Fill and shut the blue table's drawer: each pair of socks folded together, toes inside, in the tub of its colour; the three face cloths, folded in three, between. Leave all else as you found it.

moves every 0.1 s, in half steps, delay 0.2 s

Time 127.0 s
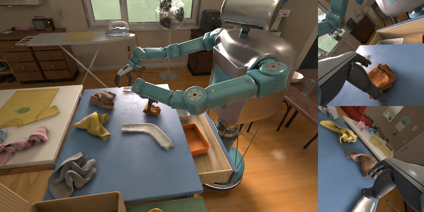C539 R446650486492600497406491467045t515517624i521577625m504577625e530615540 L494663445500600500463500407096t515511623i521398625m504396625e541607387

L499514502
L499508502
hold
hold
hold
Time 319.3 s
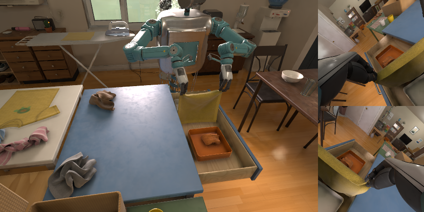C539 R537636446509600501515500401000t511543624i521547625m502552626e463601499 L593636454493600499485500599000t514459625i521454624m505447626e646603527

hold
hold
hold
hold
hold
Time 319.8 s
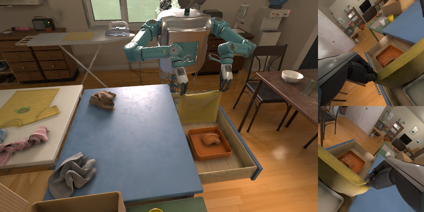C539 R537636446509600501515500401000t511543624i521547625m502552626e463601499 L593636454493600499485500599000t514459625i521454624m505447626e646603527

hold
hold
hold
hold
hold
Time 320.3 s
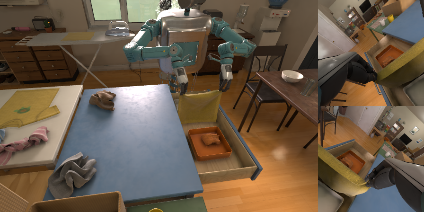C539 R537636446509600501515500401000t511543624i521547625m502552626e463601499 L593636454493600499485500599000t514459625i521454624m505447626e646603527

hold
R501502498 L501504498
R499508497 L502508496
R500516494 L500514494
R502520490 L501520492
R503520488e505502498 L503522488
R503522488e503502499 L503522486
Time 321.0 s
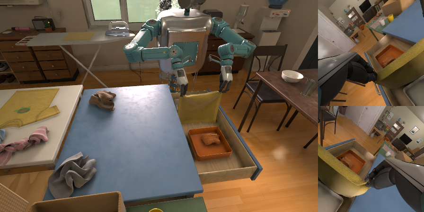C539 R537638445509600501515500401000t511543624i521547625m502552626e463602499 L593638453493600499486500599000t514459625i521454624m505447626e646604527

R501520487 L502520486
R502520486 L501520487
R503520486 L502520486
R502520486 L503520486
R502520486 L504520484
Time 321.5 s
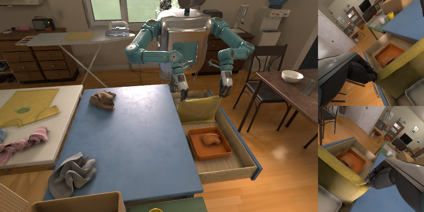C539 R538644441509600501515500401000t511543624i521547625m502552626e464603499 L593644450494600499485500599000t514459625i521454624m505447626e644606527

R502520484 L502518484
R502520484 L502518484
R502518484 L502518484
R503518482 L503518482
R503518482 L503518482
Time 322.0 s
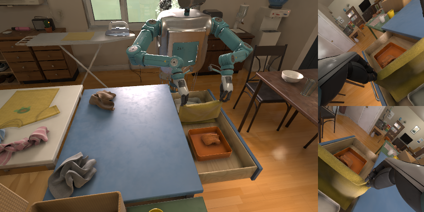C539 R538649437509600501515500401000t511543624i521547625m502552626e467605498 L594649446493600499485500599000t514459625i521454624m505447626e642608526

R503516482 L503518482
R502516479 L503516482
R502516479 L504516480
R504516480 L505516478
R505514478 L503516477e484494491
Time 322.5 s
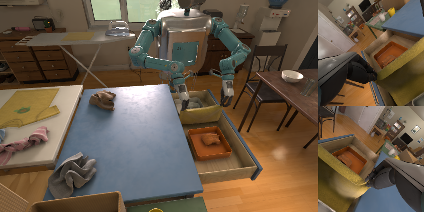C539 R539654432509600501515500401000t511543624i521547625m502552626e470607498 L595653440494600499485500599000t514459625i521454624m505447626e638609525

R503514477 L504514480
R502510484 L502508484
R502506490 L502506490
L500502494
hold
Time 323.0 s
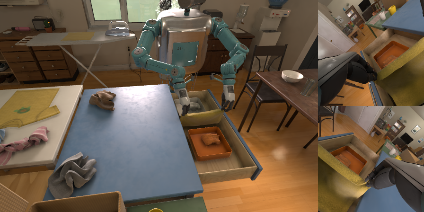C539 R540657427509600501515500401000t511543624i521547625m502552626e475608497 L596657435493600499485500599000t514459625i521454624m505447626e634609523

hold
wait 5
R498502504 L500502504
R499504508 L499504508
R498506514499500502500 L498506514
R500510522500500504500 L498508521501500498500
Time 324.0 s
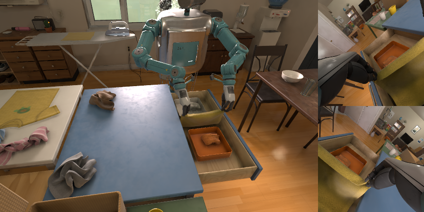C539 R540657427509600501515500401000t511543624i521547625m502552626e475608497 L596657435493600499485500599000t514459625i521454624m505447626e634609523

R498512525 L498512525
R497514524 L498514525
R497514523499500502500 L499514523501500498500
R499514523498500504500e490502503 L498514521
R498516521500500504500 L495516522501500498500
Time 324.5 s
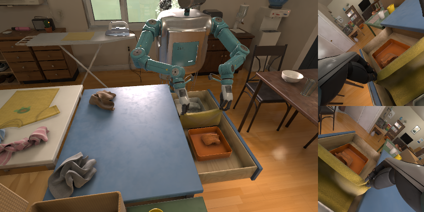C539 R539660432507600501515500401000t511543624i521547625m502552626e472610498 L595660441494600499485500599000t514459625i521454624m505447626e637611525

R498516521 L498516521
R498516521501500503500 L499514519501500498500
R499516519 L499516519
R500516517499500502500 L497518518501500498500
R497518518 L497518518
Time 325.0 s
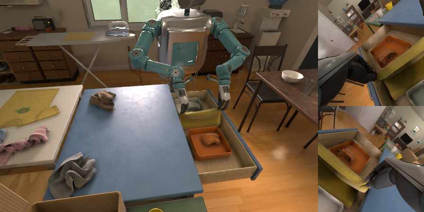C539 R539664438504600501515500401000t511543624i521547625m502552626e470611500 L595664446496600499485500599000t514459625i521454624m505447626e640614528

R497518518501500503500 L497518518501500498500
R498520516501502503500 L498520516
R498520514 L498520514
R498522514499500502500 L498520514501500498500
R498522516 L498520516e504504506
